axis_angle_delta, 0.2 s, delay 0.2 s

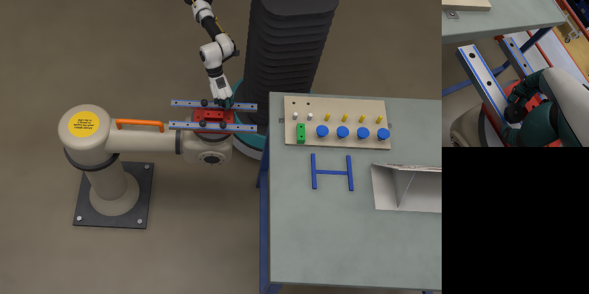R 398 -355 911, 0 -1 -100, 95 32 0, 33, tips 15 23 124, 24 71 125, 6 71 125, -10 42 62, -22 39 57. Base. Camera 1456 -541 2524, -47 8 -88, 13 99 2

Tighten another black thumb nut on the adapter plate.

position: 0.2 -0.1 0.1; rotation: 0.01 0.00 1.00 44.1; gripper: 3.3; thumb: 0.0 0.0 0.0; index: 0.0 -0.1 0.0; middle: 0.0 0.0 0.0; ring: 0.0 0.0 0.3; little: 0.0 0.0 0.3
base: 0.0 0.0 0.0
